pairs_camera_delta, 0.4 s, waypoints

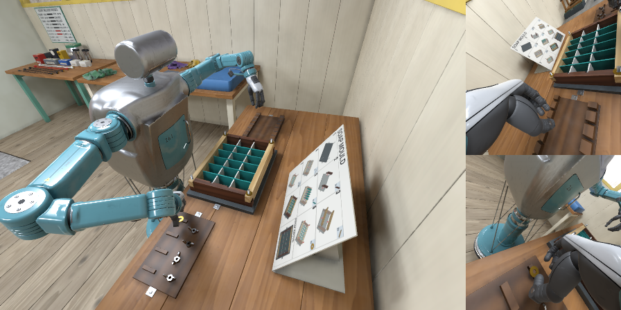R -185 212 752, 7 78 62, 0 -62 78, 19, tips 17 23 106, 17 71 107, 6 43 74. L 114 -256 1088, 7 78 63, -54 -50 67, 18, tips 15 -30 124, 21 -63 126, 4 -63 125. Base. Camera 660, -7 -78 -63

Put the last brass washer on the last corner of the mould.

R: position x=+2 y=+20 z=+17 grip=-1 thumb thumb_x=+0 thumb_y=+0 thumb_z=+0 index index_x=+0 index_y=+0 index_z=+0 middle middle_x=+0 middle_y=+0 middle_z=+0 | L: grip=+1 thumb thumb_x=+0 thumb_y=+0 thumb_z=+0 index index_x=+0 index_y=-1 index_z=+0 | base forward=+0 left=+0 turn_left=+0.0
